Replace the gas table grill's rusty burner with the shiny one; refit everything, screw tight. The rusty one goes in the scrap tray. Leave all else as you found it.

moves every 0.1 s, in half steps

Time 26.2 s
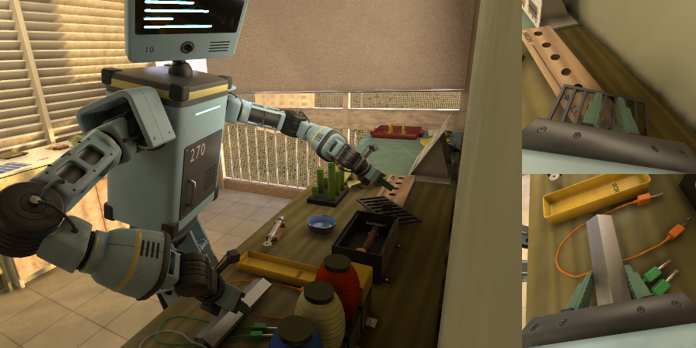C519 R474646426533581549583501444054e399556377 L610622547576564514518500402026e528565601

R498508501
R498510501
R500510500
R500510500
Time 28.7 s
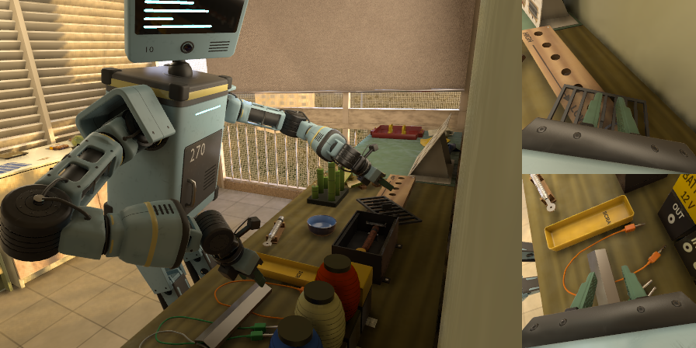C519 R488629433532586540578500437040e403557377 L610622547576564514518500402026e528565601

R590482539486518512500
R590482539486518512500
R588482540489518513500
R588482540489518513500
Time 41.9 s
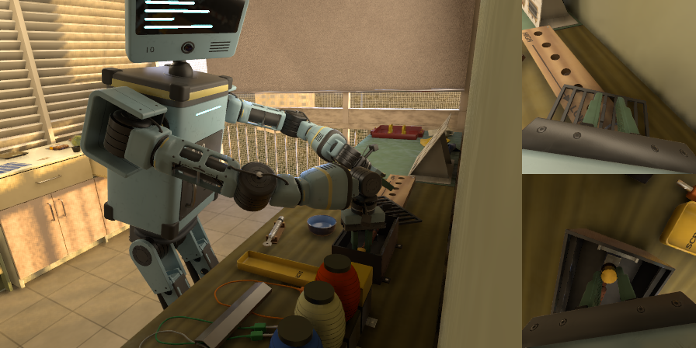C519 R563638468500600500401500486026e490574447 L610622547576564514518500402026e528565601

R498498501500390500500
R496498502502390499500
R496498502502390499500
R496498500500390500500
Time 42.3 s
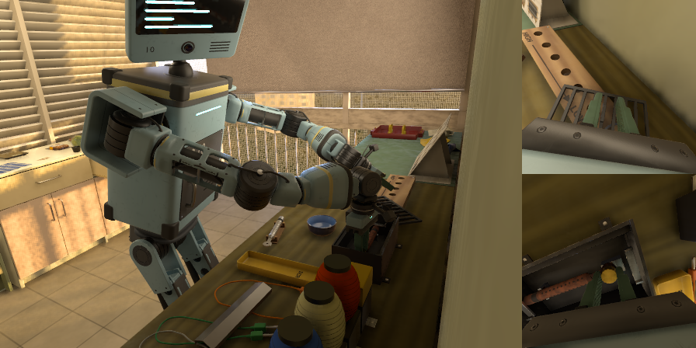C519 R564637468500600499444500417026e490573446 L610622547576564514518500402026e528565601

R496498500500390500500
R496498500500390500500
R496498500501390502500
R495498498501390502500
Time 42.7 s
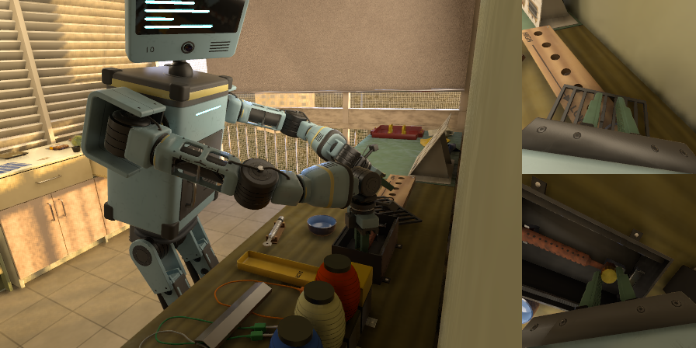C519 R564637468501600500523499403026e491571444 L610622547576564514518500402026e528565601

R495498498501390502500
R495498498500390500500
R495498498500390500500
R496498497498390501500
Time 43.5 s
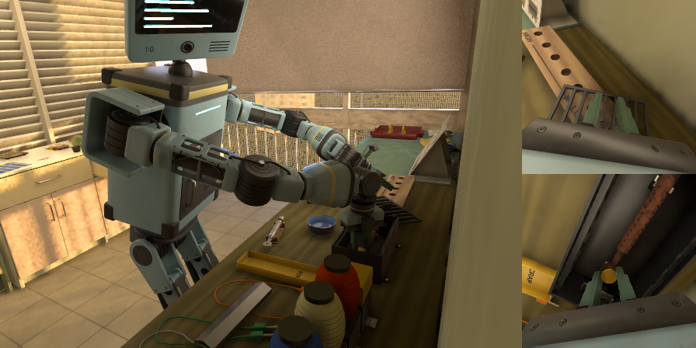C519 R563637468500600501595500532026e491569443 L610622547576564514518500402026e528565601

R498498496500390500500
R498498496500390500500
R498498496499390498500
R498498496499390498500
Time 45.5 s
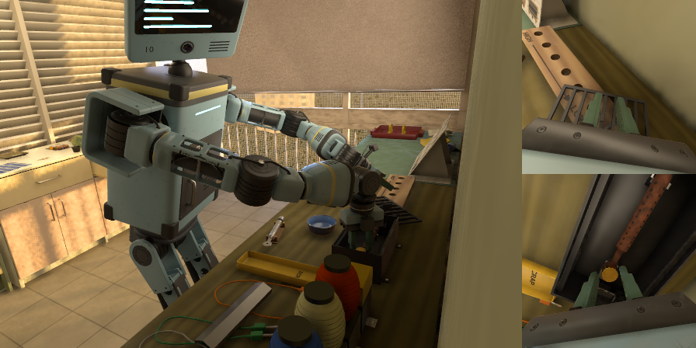C519 R563637468500600500600499507038e491568443 L610622547576564514518500402026e528565601

R500500500500610500500
R500500500500610500500
R500500500500608500500e496512506
R500500500500608500500
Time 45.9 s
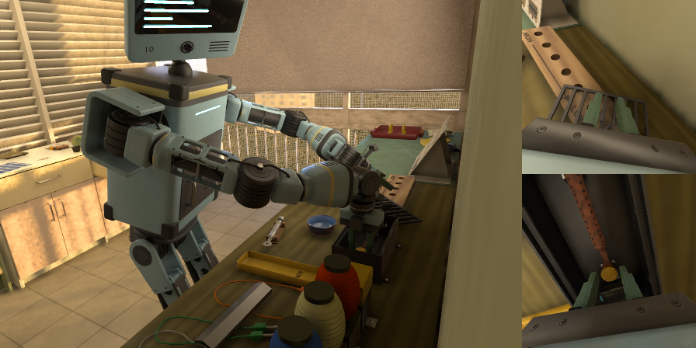C519 R563637468501600500580499440038e491570443 L610621547576564514518500402026e528565601

R500500500500610500500
R500500500500610500500
R500500500500610500500
R500500500498610501500
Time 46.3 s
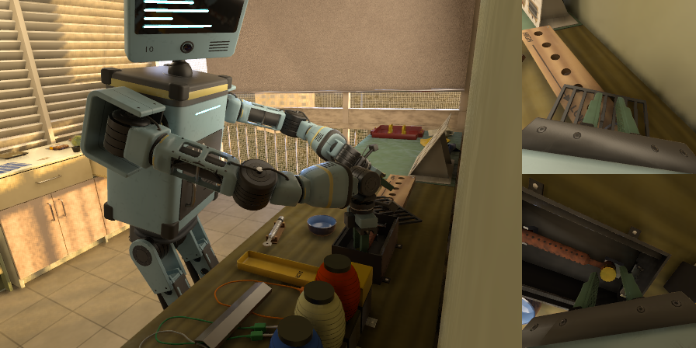C519 R563637468501600500499500400038e490572444 L610622547576564514518500402026e528565601

R500500500501610502500
R500500500500610500500
R500500500498610501500
R500500500498608501500
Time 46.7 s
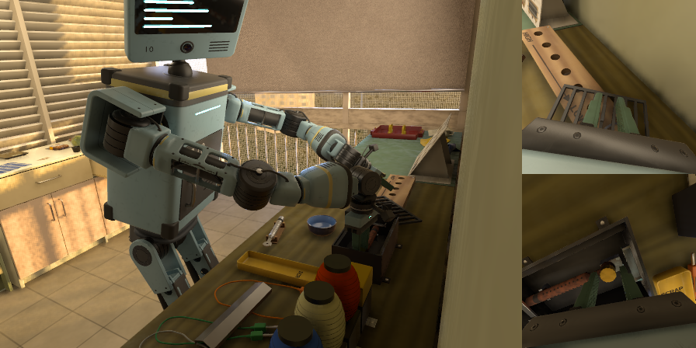C519 R563637468500600499426500433038e490572445 L610622547576564514518500402026e528565601

R500500500500608500500
R500500500500610500500e496512509
R500500500500610500500
R500502500498610501500
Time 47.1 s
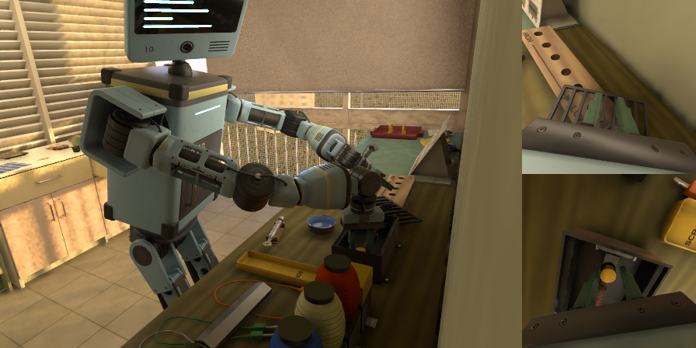C519 R563637468500600500400500510038e489574447 L610621547576564514518500402026e528565601

R500500500498610501500
R500500500500606500500
R500500500500588500500
R500500500500562500462
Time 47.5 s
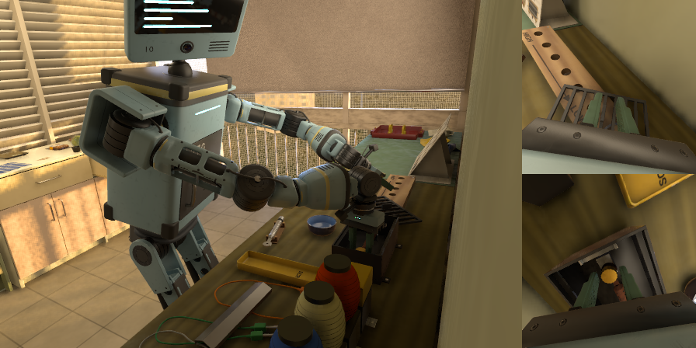C519 R563637468500600500427500569038e489575448 L610622547576564514518500402026e528565601

R500500500500510500500
R500500500500460500500
R500500500500422500500
R500500500500400500500
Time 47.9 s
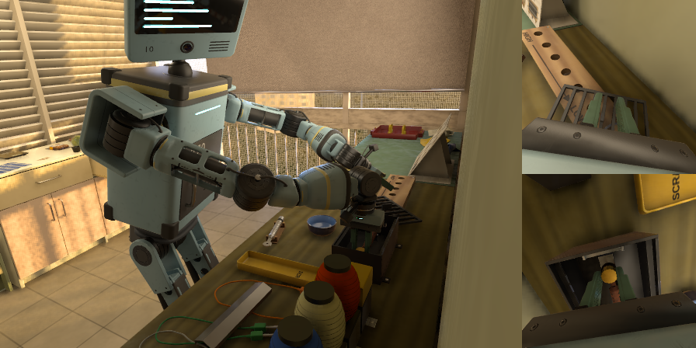C519 R563637468500600500415500553025e489575448 L610622547576564514518500402026e528565601

R500500500500390500500
R498500501500390500500
R498498501502390499500
R498498501502390499500
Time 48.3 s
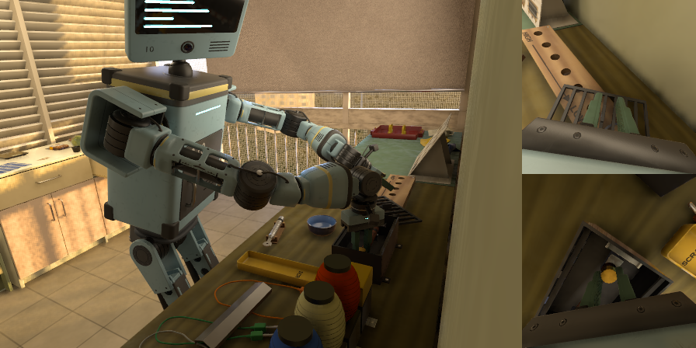C519 R563637468500600500404500473025e490573446 L610622547576564514518500402026e528565601

R498498501500390500500e500500496
R496498502500390500500
R496498502500390500500
R496498500501390502500
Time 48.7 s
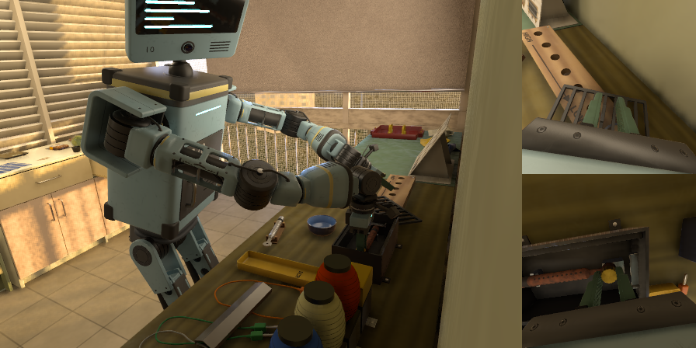C519 R564637468501600499464500407025e490572445 L610622547576564514518500402026e528565601

R496498500501390502500
R496498500500390500500
R495498498500390500500
R496498497501390502500
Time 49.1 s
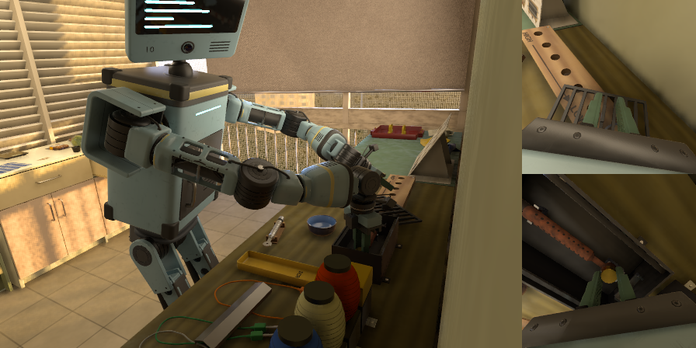C519 R564637468501600500545499411025e490571444 L610622547576564514518500402026e528565601

R496498497499390503500
R496498497498388501500
R496498497500390500500
R497498495500390500500
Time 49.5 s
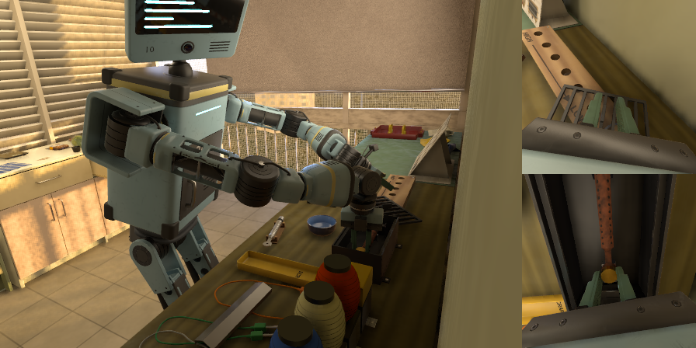C519 R563637468501600501593499463025e491569443 L610622547576564514518500402026e528565601

R497498495498390501500
R498498496498390501500
R500498496500390500500e500500500
R500498496500390500500
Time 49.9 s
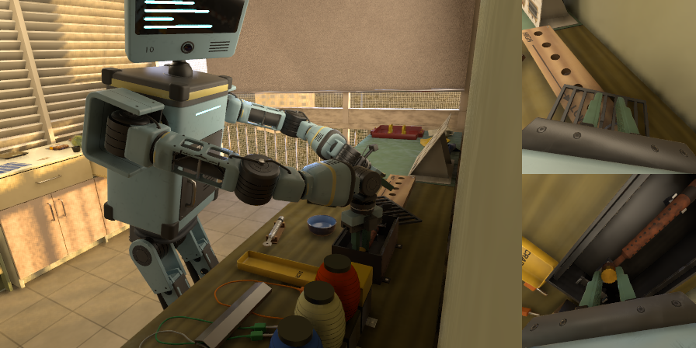C519 R563637468500600501585500553025e492568443 L610622547576564514518500402026e528565601

R500498496499390498500
R500498496499390498500
R501498497499390498500
R501498497499394498500
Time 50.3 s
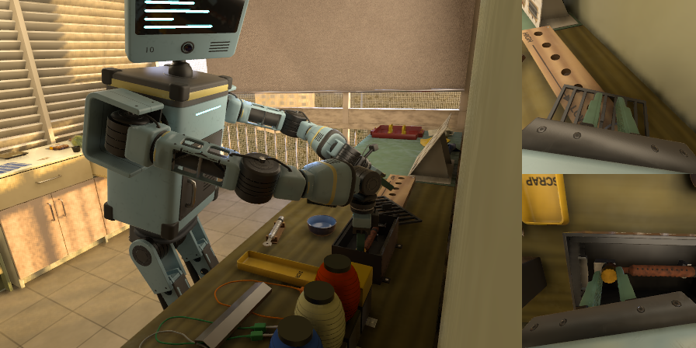C519 R563637468499600500528500596025e492567443 L610621547576564514518500402026e528565601

R501498497500410500500
R502498499500432500500
R502498499502464499500
R502498499502488499500
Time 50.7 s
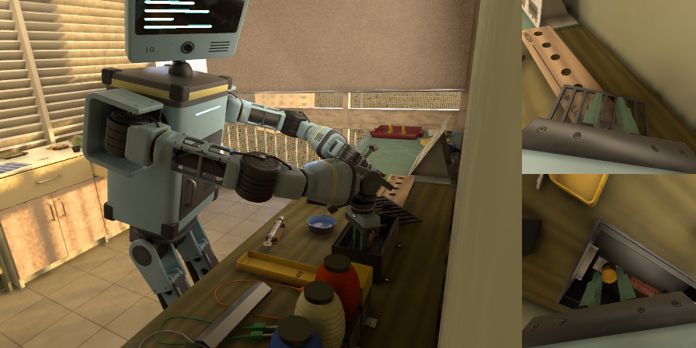C519 R563637468499600500477500597026e492566442 L610621547576564514518500402026e528565601

hold
hold
R502498499500526500512
R502498499500556500500
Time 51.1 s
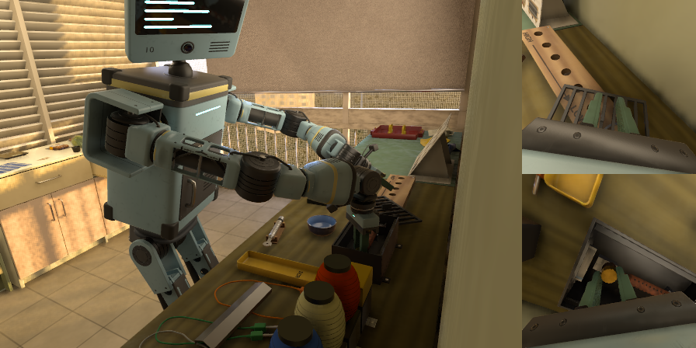C519 R563637468499600500483500599026e492566443 L610621547576564514518500402026e528565601

R502498499500584500500
R500502500500600500500
R500502500500608500500
R500500500500610500500
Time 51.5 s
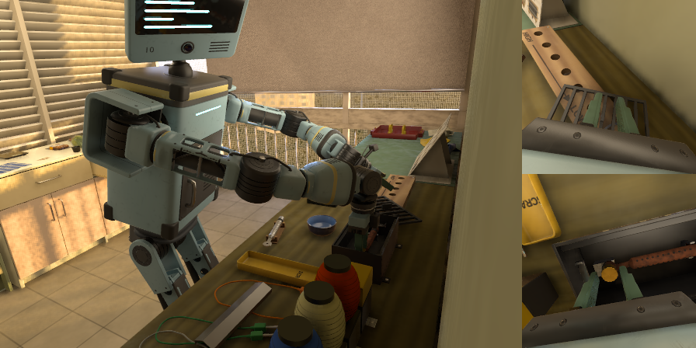C519 R563637468500600500552500586038e492567443 L610622547576564514518500402026e528565601

R498500501500610500500e495510503
R498500501500610500500
R501500502500610500500
R500502500500610500500
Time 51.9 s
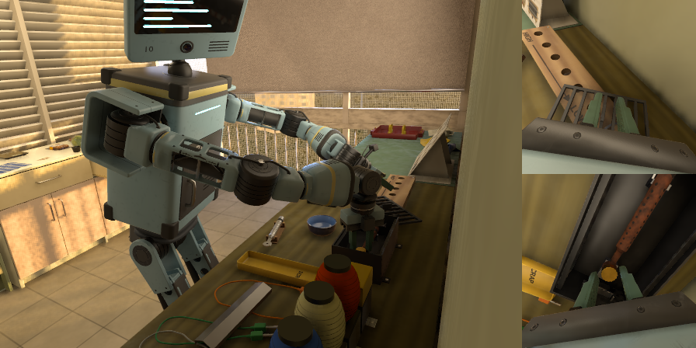C519 R563637468500600500600500509038e491568443 L610622547576564514518500402026e528565601

R500500500500610500500
R500500500500610500500
R500500500500610500500
R500500500498610501500
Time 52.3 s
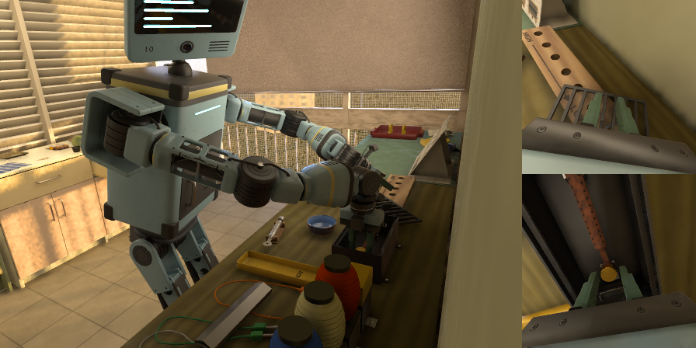C519 R563637468501600500574499433038e491569443 L610622547576564514518500402026e528565601

R500500500500610500500
R500500500500610500500e497512504
R500500500500610500500
R500500500500610500500
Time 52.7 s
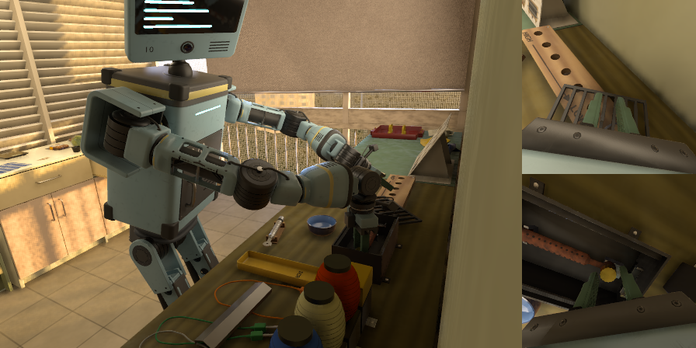C519 R563637468501600500500500400038e490571444 L610622547576564514518500402026e528565601

R500498500500610500500
R500500500499610503500
R500502500499610503500
R500500500500610500500
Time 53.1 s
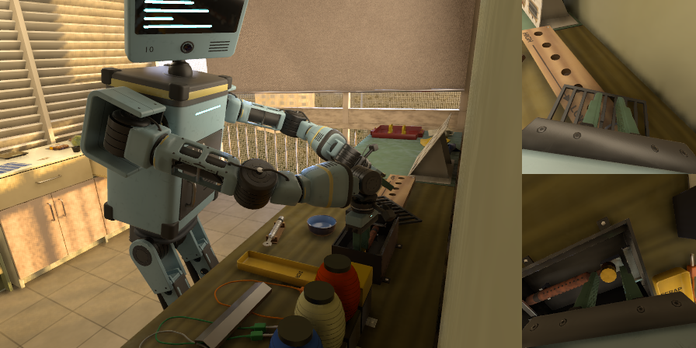C519 R563637468500600500434499425038e490572446 L610621547576564514518500402026e528565601

R498500501500610500500
R499500498498610501500
R500500500498610501500e497512511
R501500502500610500500
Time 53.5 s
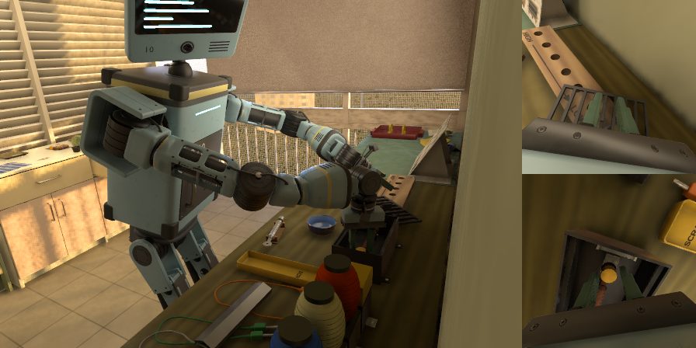C519 R563637468500600500400500509038e490574447 L610622547576564514518500402026e528565601

R498500501500610500500
R500498500498606501500
R500502500498590501500
R500502500500562500462
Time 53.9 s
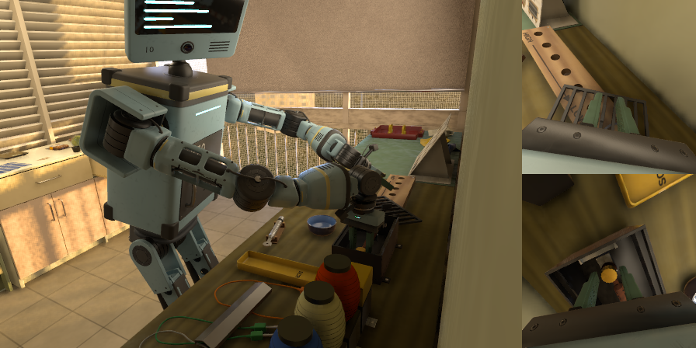C519 R563637468500600500431500573036e489576448 L610621547576564514518500402026e528565601

R500500500500510500500
R500500500500460500500
R500498500500422500500
R500498500500400500500
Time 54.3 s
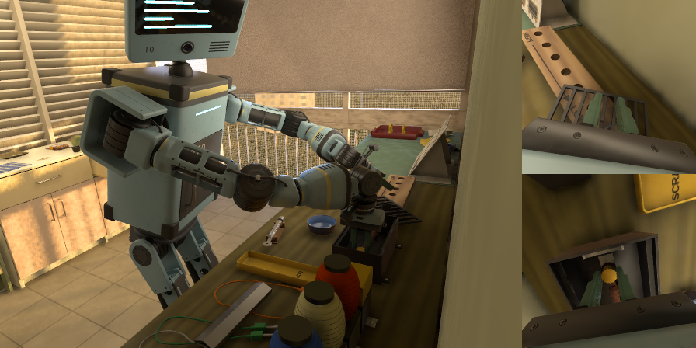C519 R563637468500600500410500544025e489575448 L610622547576564514518500402026e528565601

R500498500500392500500
R498498501502390499500
R498498501502390499500
R498498501500390500500
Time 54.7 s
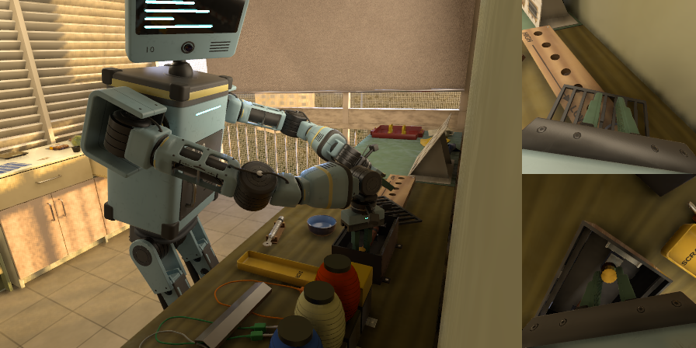C519 R563637468500600500407500464025e490573446 L610622547576564514518500402026e528565601

R498498501500390500500
R496498502500390500500
R496498500502390499500e498500492
R497500499503390501500
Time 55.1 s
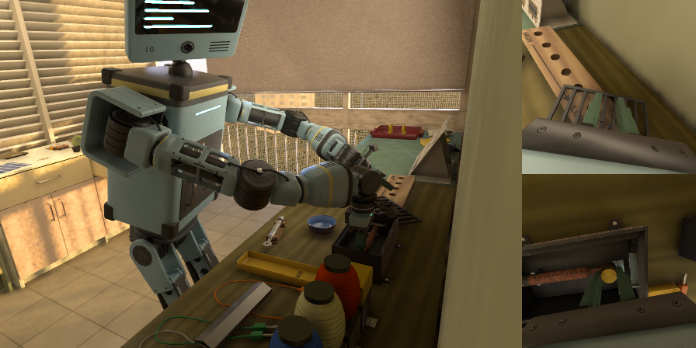C519 R563637468501600500455500411025e490572445 L610622547576564514518500402026e528565601

R497500499501390502500
R496500500498390501500
R497500499500390500500
R497500499500390500500
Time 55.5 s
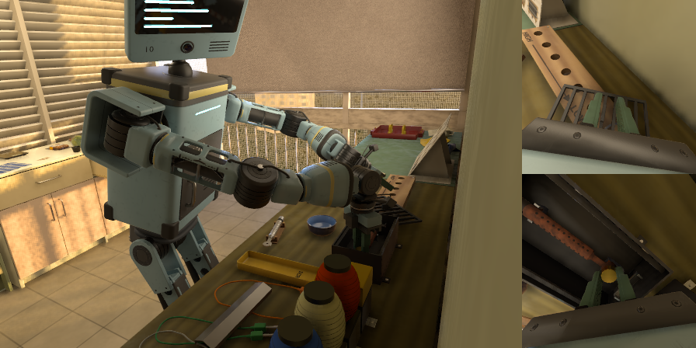C519 R563637468501600500545500411025e491570444 L610622547576564514518500402026e528565601

R497498499500390500500
R497498499500390500500
R497500499500390500500
R497500499500390500500
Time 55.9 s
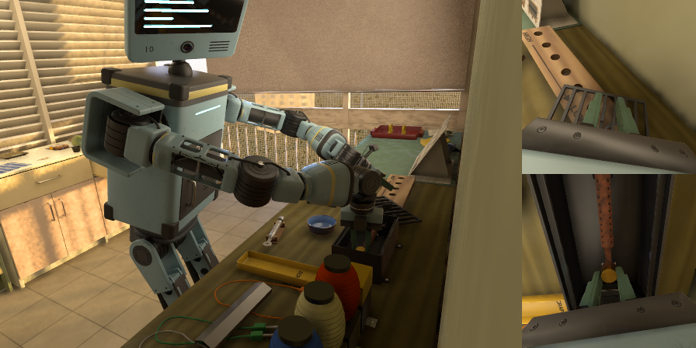C519 R563637468501600500596499473025e491569442 L610622547576564514518500402026e528565601

R497500499498390501500
R497498499498390501500
R497498499501390502500e500500500
R497500499501390502500
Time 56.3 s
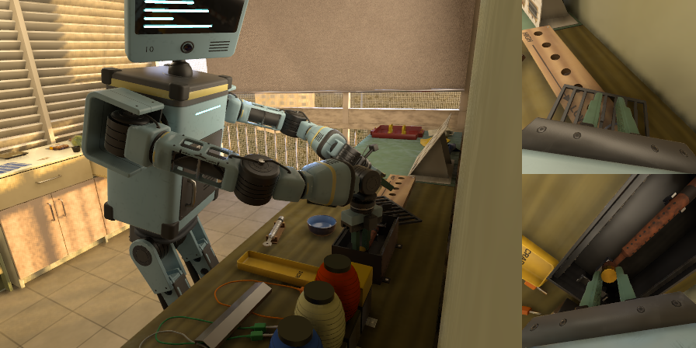C519 R563636468500600501585499553026e491568442 L610622547576564514518500402026e528565601

R497500499500390500500
R499498498500390500500
R499500498500390500500
R500500500500394500500
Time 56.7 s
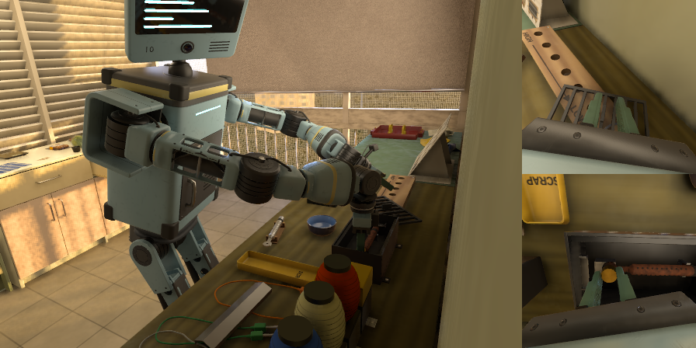C519 R563636468500600501518499598026e492567442 L610621547576564514518500402026e528565601

R498500501500412500500
R498498501500432500500
R498498501500462500500
hold
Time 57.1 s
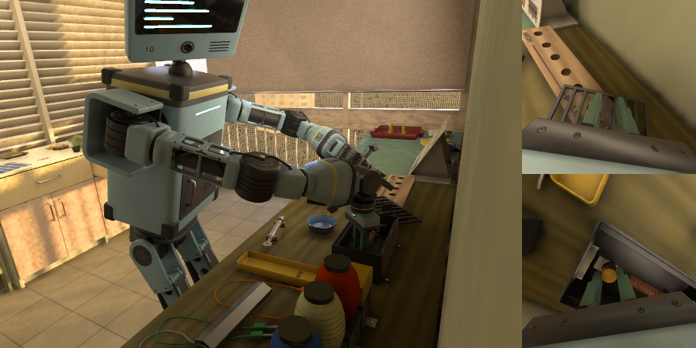C519 R563636468500600500477500597026e492566442 L610622547576564514518500402026e528565601

hold
R500496500
R500494500
R500492500
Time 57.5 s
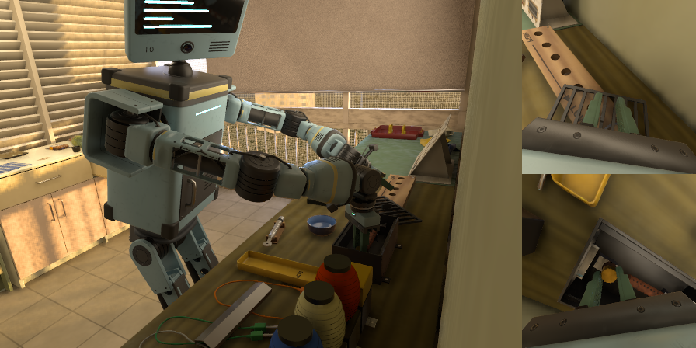C519 R563636468500600500477500597026e492566442 L610622547576564514518500402026e528565601

R500492500
hold
hold
hold
R501488502 L500484500
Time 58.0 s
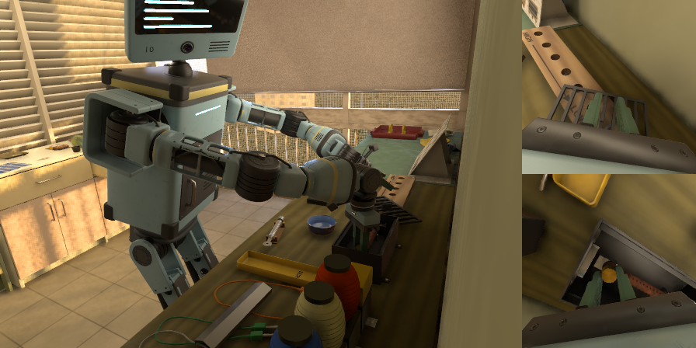C519 R563635468500600500477500597026e492565441 L610622547576564514518500402026e528565601

R501476502 L499468498500502500500
R500464500500502500500 L494456488499512503500
R497456499500504500500 L488458477499522507514
R499434498500508500500 L486468469499530507500
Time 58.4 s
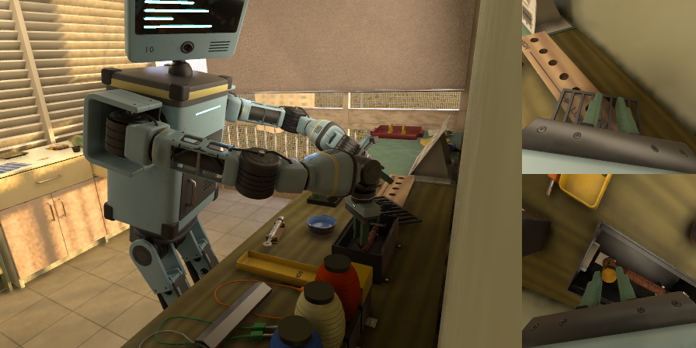C519 R563628468500600500478500598026e492562438 L609613544575565508510500400027e528561605

R498418496501510502500 L484484464500534509500
R484412486501510502500 L482494460500536509500
R465416471500510500500e484476434 L483498462500538509500
R445434454 L480502461502538508500
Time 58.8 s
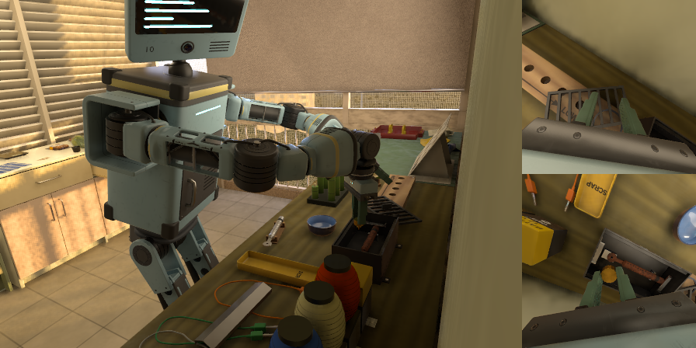C519 R559609465500600500486500599026e491555428 L605611536570570488483500402040e528558608

R433454444 L478500462502536508500
R426468439 L479502464503536510500e504482503
R425472437 L481502463503536510500
R422476436 L479502464505536509500
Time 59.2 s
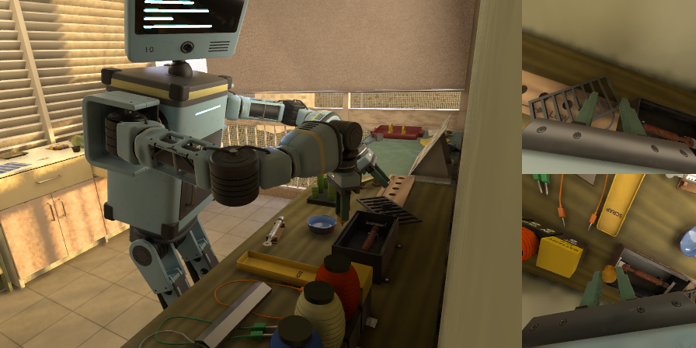C519 R543601452500600500487500599026e481554408 L600611528560575471456500410040e528555608

R422476436 L477502464504536507500
R422474436 L477500464504538507500
R422474436 L477500464506538508500
R422474436 L478500466506536508500
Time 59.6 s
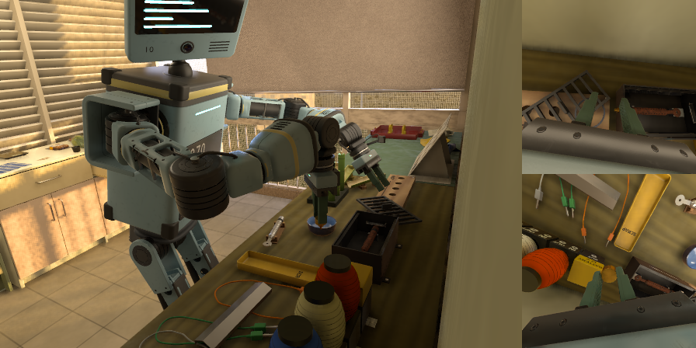C519 R527595439500600500487500599026e466552393 L596612520546579459433500426040e530553606

R422476436 L477502464505536506500
R422476436501498502500 L478502466507538505500
R422474436 L478500466509538504500
R423474438 L476500467509536504500
